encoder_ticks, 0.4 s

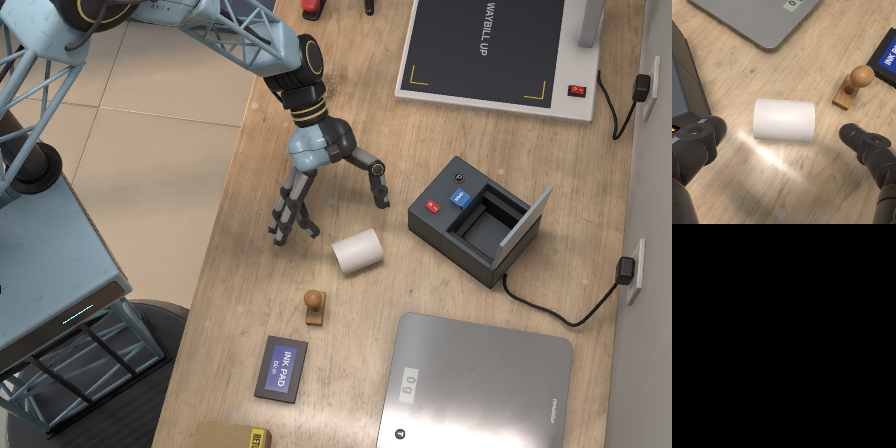R joints -97 50 -4 106 128 -52 58, 196 601 119, 66 -13 -74, -19 -98 1, 106, tips 0 -66 176, 30 124 157, 0 63 178, -30 124 157. Torso joints 676. Camera 831 320 1582, -39 16 -91, 55 83 -9
941,2616,2006,3252,3509,1461,2710,106,0,-66,176,30,124,157,0,63,178,-30,124,157,676

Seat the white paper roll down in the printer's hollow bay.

944,2622,2007,3249,3511,1464,2711,104,0,-64,176,30,125,158,0,62,178,-30,125,158,677
